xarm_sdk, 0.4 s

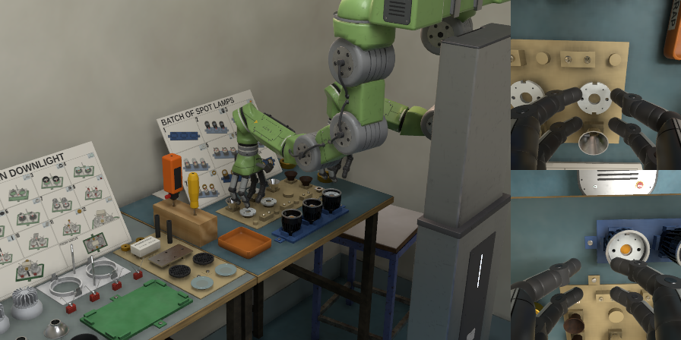R 369 -135 106, 0 1 -100, 0 100 1, 31, tips 18 -23 147, 18 24 146, -18 24 146, -18 -23 147. L 513 99 59, -1 1 -100, 1 100 1, 29, tips 18 22 147, 18 -23 147, -18 -23 147, -18 23 147. Base. Camera -807 1560 995, 61 -69 -39, -75 -66 0
right.set_servo_cartesian([369.1, -135.1, 106.3, 179.5, 0.0, -179.9])
right.set_gripper_position(206)
right.move_thumb(18.3, -23.1, 146.9)
right.move_index(18.4, 23.5, 146.4)
right.move_middle(-18.4, 23.6, 146.3)
right.move_ring(-18.4, -22.9, 146.8)
left.set_servo_cartesian([513.3, 99.2, 59.0, 179.7, -0.5, 179.7])
left.set_gripper_position(196)
left.move_thumb(18.3, 22.5, 146.7)
left.move_index(18.4, -22.6, 146.7)
left.move_middle(-18.4, -22.6, 146.6)
left.move_ring(-18.4, 22.6, 146.8)
base.move(0.0, 0.0, 0.0)

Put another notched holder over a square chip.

right.set_servo_cartesian([390.4, -182.9, 115.1, 179.9, -0.1, -179.9])
right.set_gripper_position(200)
right.move_thumb(18.5, -22.3, 146.8)
right.move_index(18.4, 23.1, 146.6)
right.move_middle(-18.4, 23.2, 146.4)
right.move_ring(-18.4, -22.9, 147.0)
left.set_servo_cartesian([516.3, 97.6, 58.1, 179.9, 0.1, 179.7])
left.set_gripper_position(198)
left.move_thumb(18.3, 22.1, 146.1)
left.move_index(18.4, -22.9, 146.8)
left.move_middle(-18.4, -22.7, 146.7)
left.move_ring(-18.4, 22.9, 146.9)
